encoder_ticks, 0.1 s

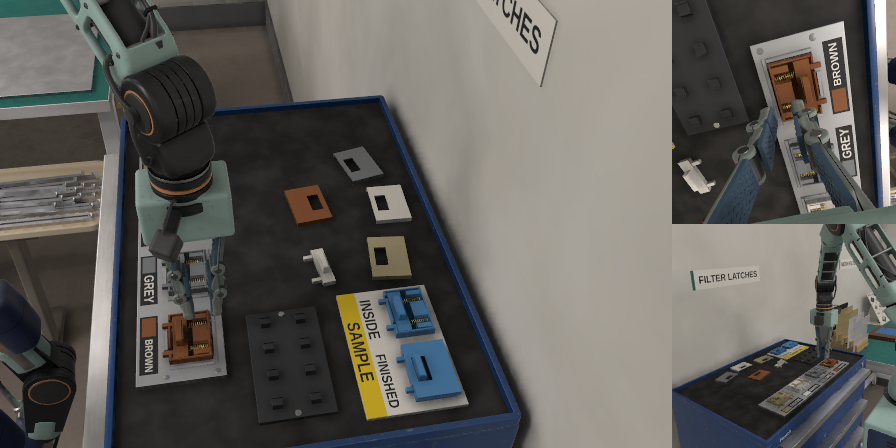R joints -3 31 -43 110 28 50 34, 419 -234 62, 1 0 -100, -100 -2 -1, 20. Torso joints 434. Camera 454 -837 716, 15 73 -67, 98 -18 2
2010,2399,1556,3302,2366,2613,2438,20,434

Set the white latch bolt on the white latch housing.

1977,2442,1567,3230,2381,2648,2482,20,433
